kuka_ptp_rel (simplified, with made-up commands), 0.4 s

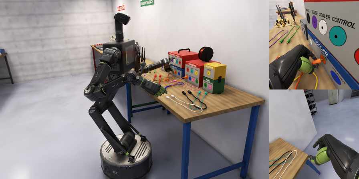R joints -12 50 25 121 62 -56 62, 459 -356 1020, 43 66 -61, 84 -55 -1, 19, tips 15 23 124, 15 71 125, 6 43 74, -10 40 66, -22 39 59. L joints -7 31 33 98 -12 -80 107, 329 673 858, 48 32 -81, 53 -85 -1, 5, tips 17 -32 124, 18 -58 126, 7 -45 63, -10 -43 55, -22 -42 51. Torso joints 449. Base. Camera 722 -1475 1457, -35 87 -34, 93 36 -5

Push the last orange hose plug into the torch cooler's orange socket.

R: PTP_REL {A1 0.10, A2 0.03, A3 -0.12, A4 -0.03, A5 -0.06, A6 -0.01, A7 0.06}
R: GRIP(18.8)
L: PTP_REL {A1 1.52, A2 0.69, A3 -0.57, A4 -1.46, A5 -0.04, A6 0.02, A7 -0.25}
L: GRIP(0.0)
L: SET_thumb({thumb_x 0.6, thumb_y -6.8, thumb_z -3.8})
L: SET_index({index_x 1.6, index_y 6.8, index_z -4.9})
